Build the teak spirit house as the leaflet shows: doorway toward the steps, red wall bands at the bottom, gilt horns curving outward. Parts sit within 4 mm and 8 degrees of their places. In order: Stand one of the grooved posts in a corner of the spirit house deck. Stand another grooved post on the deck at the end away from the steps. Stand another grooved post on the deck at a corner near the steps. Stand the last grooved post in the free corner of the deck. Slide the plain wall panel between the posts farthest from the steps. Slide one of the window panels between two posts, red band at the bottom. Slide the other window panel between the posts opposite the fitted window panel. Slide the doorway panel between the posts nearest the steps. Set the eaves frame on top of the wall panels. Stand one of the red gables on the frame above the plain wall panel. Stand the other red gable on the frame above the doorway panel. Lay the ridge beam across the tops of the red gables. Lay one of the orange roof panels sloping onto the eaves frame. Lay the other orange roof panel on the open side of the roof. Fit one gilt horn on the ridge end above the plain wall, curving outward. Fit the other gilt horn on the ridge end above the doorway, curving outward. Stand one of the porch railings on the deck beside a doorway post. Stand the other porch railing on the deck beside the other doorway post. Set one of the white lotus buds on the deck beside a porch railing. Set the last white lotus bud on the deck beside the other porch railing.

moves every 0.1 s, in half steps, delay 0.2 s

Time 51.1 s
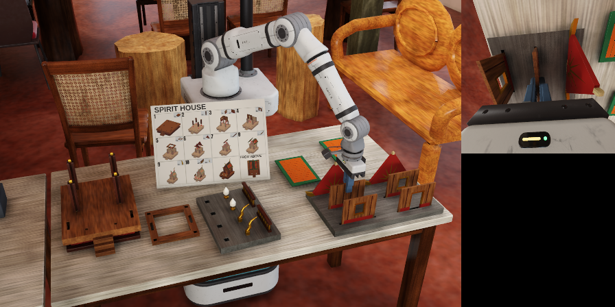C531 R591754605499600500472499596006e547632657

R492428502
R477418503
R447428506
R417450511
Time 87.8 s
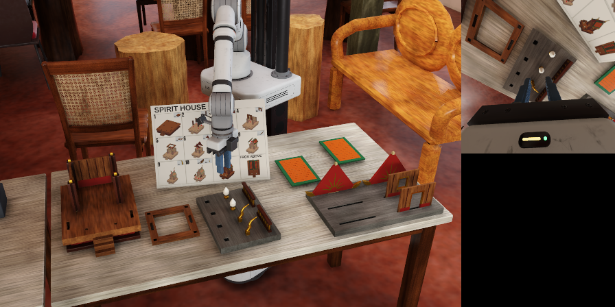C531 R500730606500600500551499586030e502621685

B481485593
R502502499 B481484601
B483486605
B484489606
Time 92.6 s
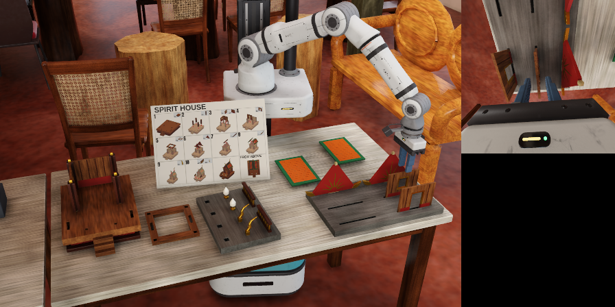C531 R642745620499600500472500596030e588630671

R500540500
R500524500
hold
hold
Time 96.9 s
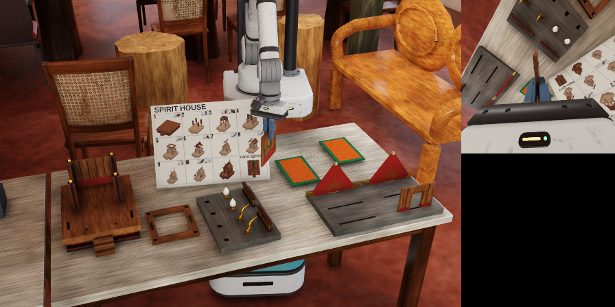C531 R520710620500600500409500542005e521585687

R384492499501480502500
R384492499501482502500
R383494497499482503500
R384494497499480503500
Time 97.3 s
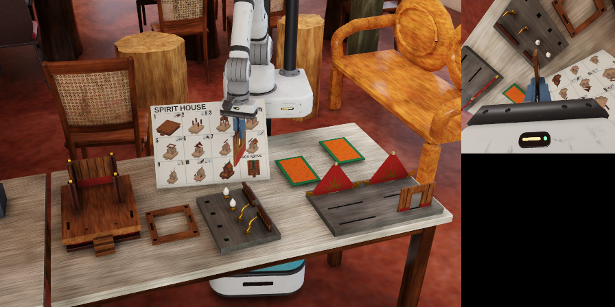C531 R496709620501600500404501529005e511586686

R385494498501480502500
R385494498501482502500
R384496499500482500500
R384494499500482500500
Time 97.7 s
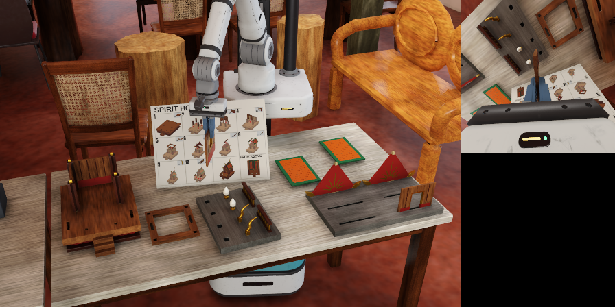C531 R472708620500600500401500515005e500589685

R384494499499482503500
R384494499499480503500
R385494498501480502500
R385494498500482500500
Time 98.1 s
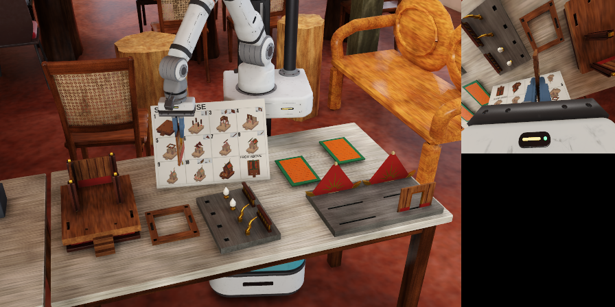C531 R448706620500600500400500502005e489594683

R385494498500482500500
R385494501499482503500
R385494501499482503500
R388498499500482500500
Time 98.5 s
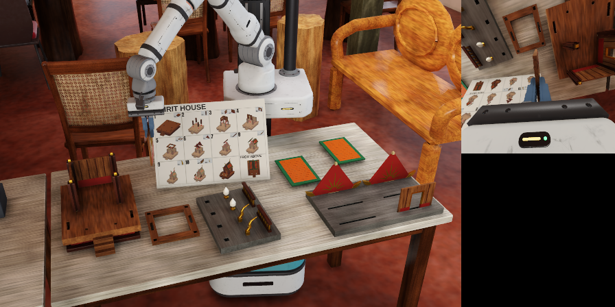C531 R421705620500600500401501486005e476602681

R397504499500482500500
R422518499499486503500
R450528500499492503500
R478520501
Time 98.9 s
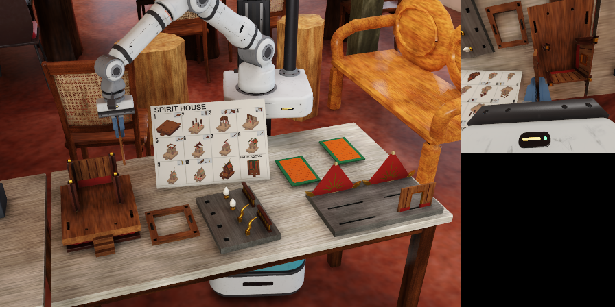C531 R400707620501600500403501474005e464613678

R493508499
hold
hold
hold
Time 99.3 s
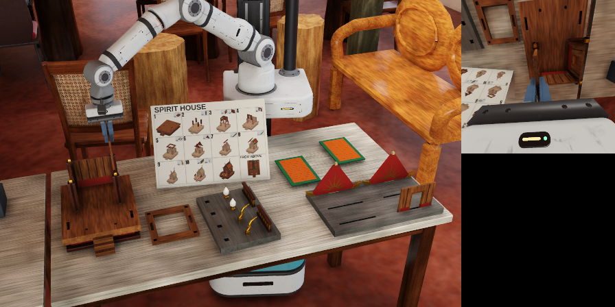C531 R397709620500600500404500473005e462616677

hold
hold
R500510500
R500520500
R502524499
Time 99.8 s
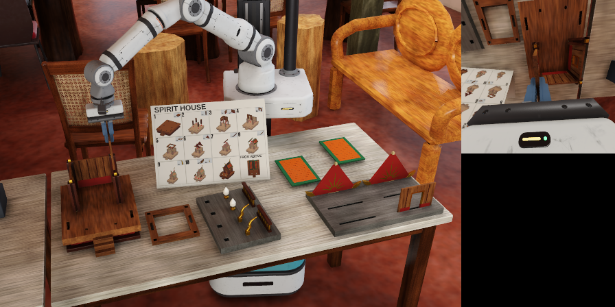C531 R397710620500600500404500473005e462616677

R502518499
hold
R498502501
hold
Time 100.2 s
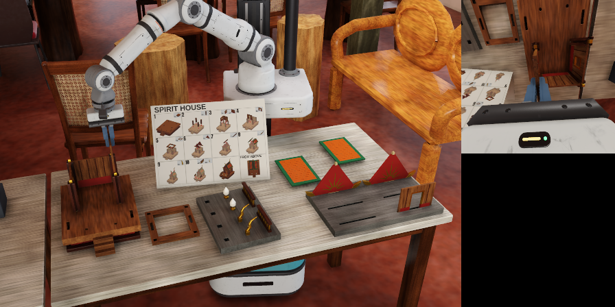C531 R397714620500600500404500473005e461618677

hold
hold
R500486500
R500474500
R503478501
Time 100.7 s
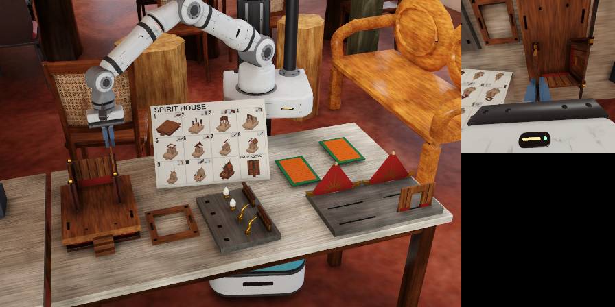C531 R397713620500600500404500473005e461617677

hold
R500500500
hold
hold
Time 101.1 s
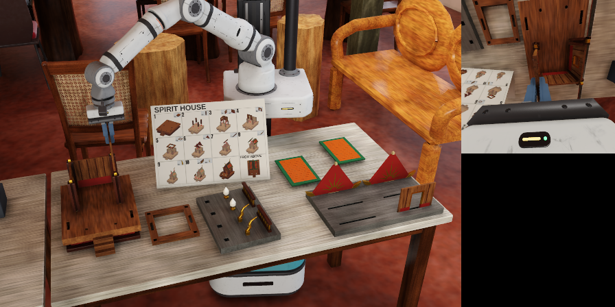C531 R397711620500600500404500473005e462616677

hold
hold
R500506500
R501512502
R501516502
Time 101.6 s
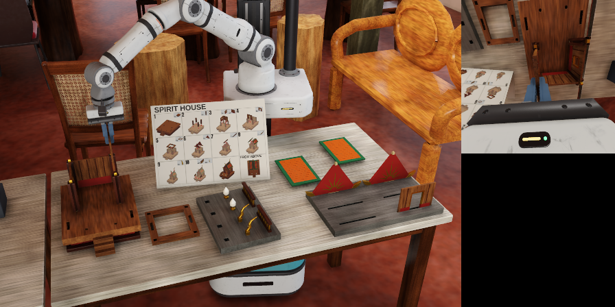C531 R397711620500600500404500473005e462616677

R500514500
hold
hold
hold
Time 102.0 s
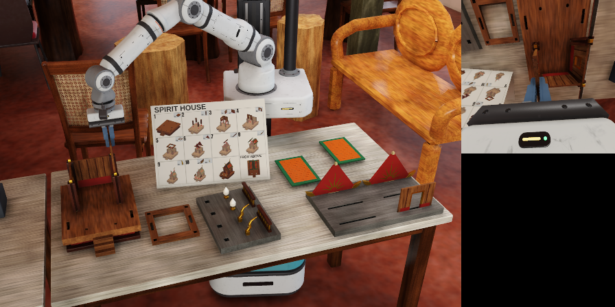C531 R397714620500600500404500473005e461618677

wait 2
R498522501
R498546501
R500570500
R500578500
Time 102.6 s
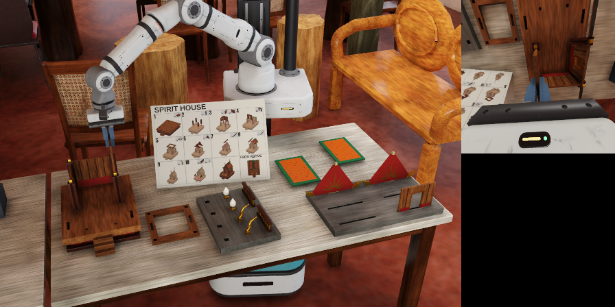C531 R397717620500600500404500473005e460620676

R501580502
R501576502
R500562500
R500542500
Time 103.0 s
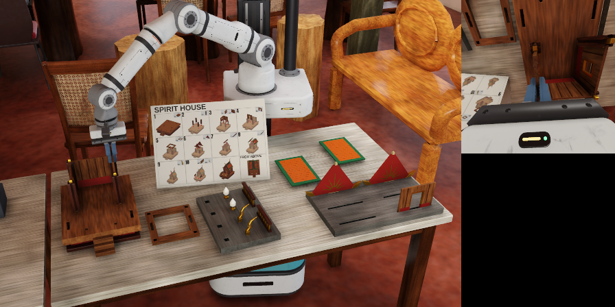C531 R397733620500600500404500473005e457627673

R500518500
R500504500
hold
hold
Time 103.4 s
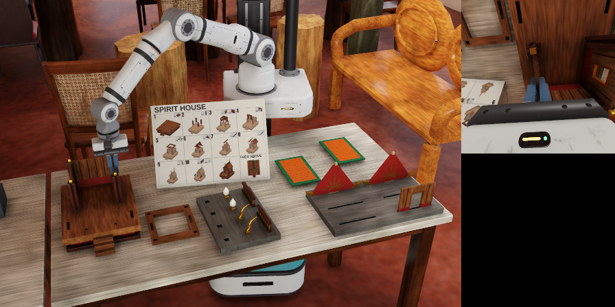C531 R397740620500600500404500473005e456630672

R500502500500500500514
hold
hold
hold
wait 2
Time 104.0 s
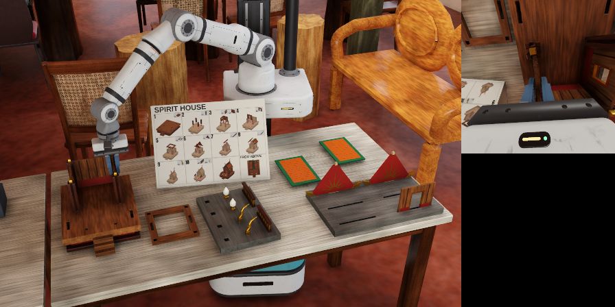C531 R397741620500600500404500473019e456630672

hold
hold
R501476502
R501452502
R500432500500496500500
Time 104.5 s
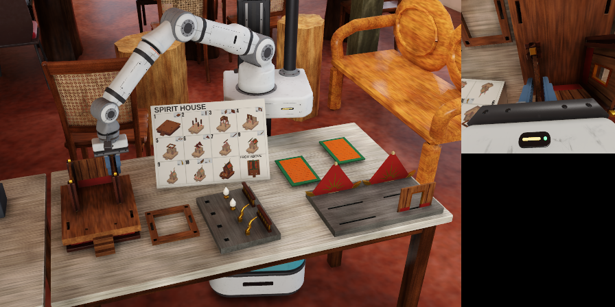C531 R397739620500600500404500473019e456630672

R506430499500494500500
R526442497500490500500
R553462497500486500500
R581482495500482500500
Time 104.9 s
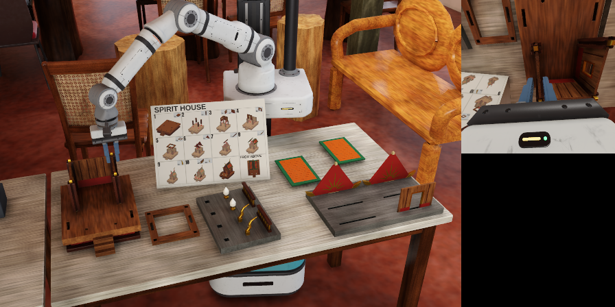C531 R400725620500600500405500468019e460621674

R603498492500480500500
R613506491502480499500
R616506492502480499500
R616506492500480500500
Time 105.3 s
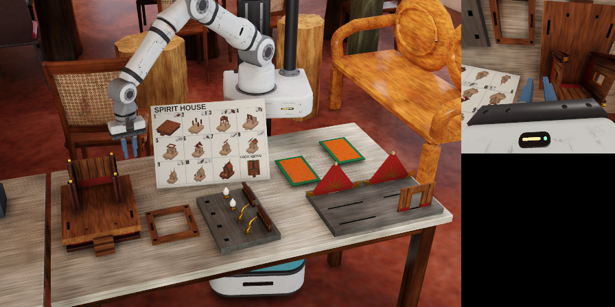C531 R422724618500600500411500455019e470611674

R616506492499480498500
R616506492499480498500
R613506491500480500500
R613506491502480499500
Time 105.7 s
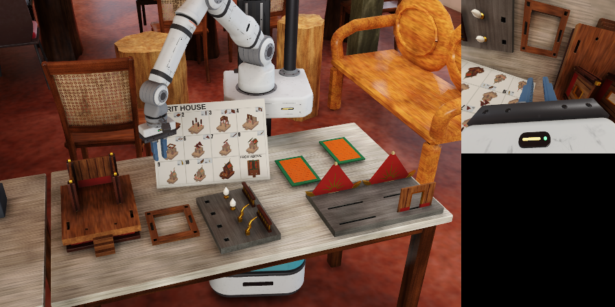C531 R443726616500600500417500444019e483604673

R615506490502480499500
R616506492499480498500
R616506492499480498500
R614506493499480498500
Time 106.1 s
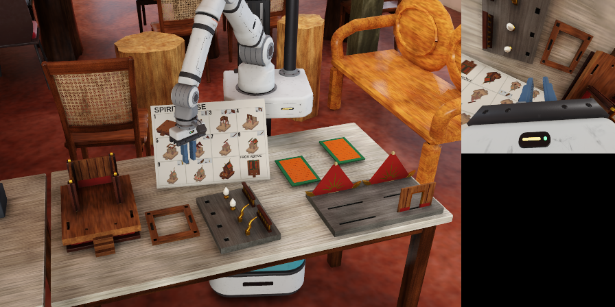C531 R467727614499600500427500432019e495600672

R613506491500478500500
R613506491500478500500
R616506492502480499500
R616506492501480497500
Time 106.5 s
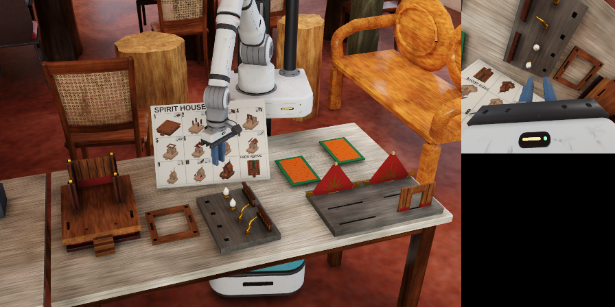C531 R491728612499600500438499422019e507597670

R615506490499480498500
R613506491499480498500
R614506493500480500500
R613506491500480500500
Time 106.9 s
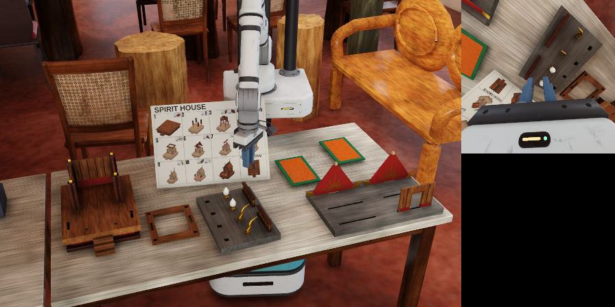C531 R518730610499600500452500413019e519597668

R615506490499480498500
R615506490501480497500
R614506493501480497500
R615506490499480498500
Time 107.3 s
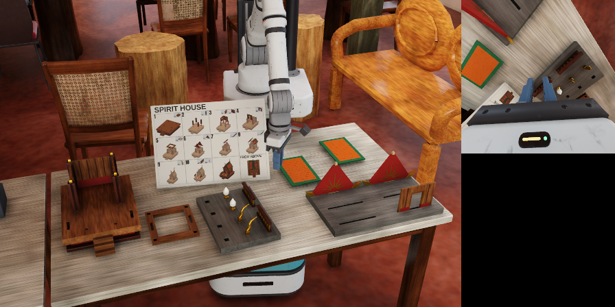C531 R539731609499600500463500407019e532599666

R616506492500480500500
R616506492500480500500
R615506490499480498500
R613506491499480498500
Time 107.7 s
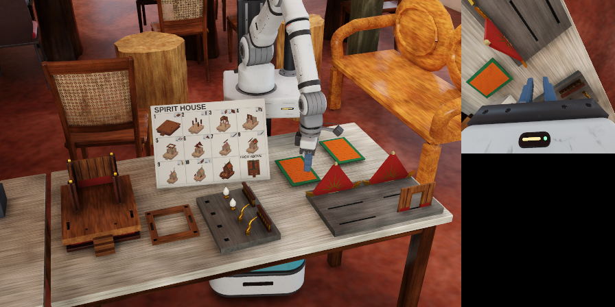C531 R567733606499600500479500402019e545603665

R613506491499480498500
R616506492500478500500
R616506492502478499500
R615506490501480497500
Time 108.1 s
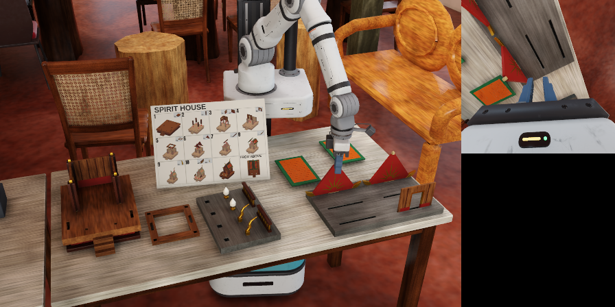C531 R587734605499600500492500400019e558610664

R613506491499480498500
R613506491499480498500
R616506492500480500511
R615506490500480500500
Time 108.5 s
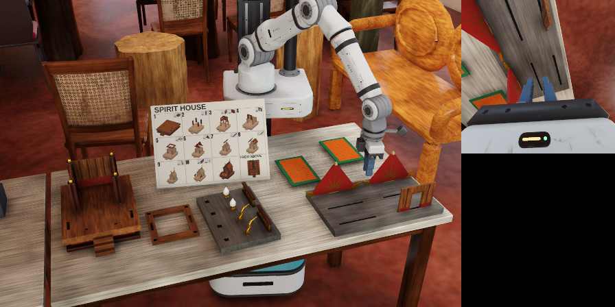C531 R612735603500600500507500400019e570619664

R613506491499480498500
R612510492499480498500
R605514493499482498500
R581526495500486500500
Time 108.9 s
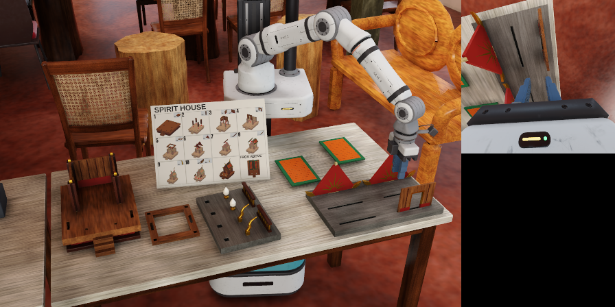C531 R635737601499600500521500402030e583634663

R550532496499492498500
R521522498499496498500
hold
R502500499
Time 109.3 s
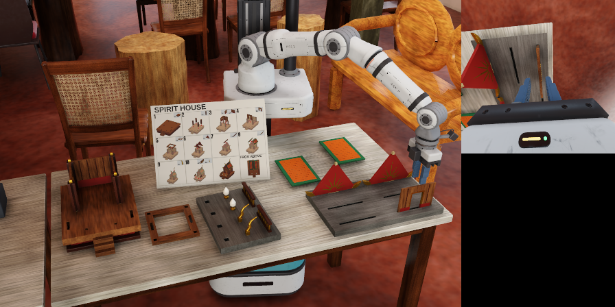C531 R648742600499600500528500404030e589647663

R500500500
hold
hold
hold
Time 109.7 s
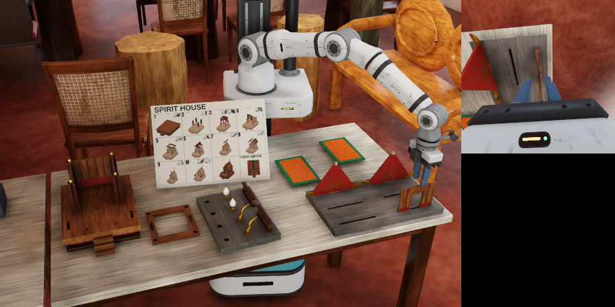C531 R648742600500600500528500404030e589647663

hold
R499512498
R498526496
R498540496
R499544498
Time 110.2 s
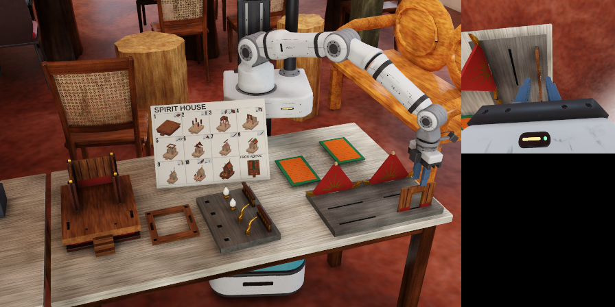C531 R647745599500600500528500404030e589649662

R499540498
R500534500
R500518500
hold
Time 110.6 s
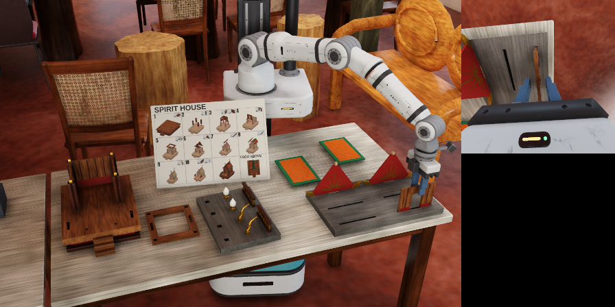C531 R647753599500600500528500404030e590654661

R500498500
R500500500500500500470
R500500500
hold
hold
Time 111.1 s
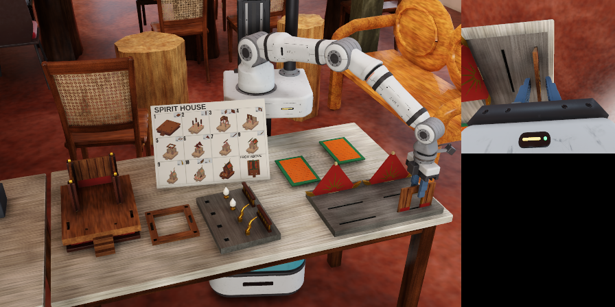C531 R647754599500600500528500404027e590655661

hold
hold
hold
hold
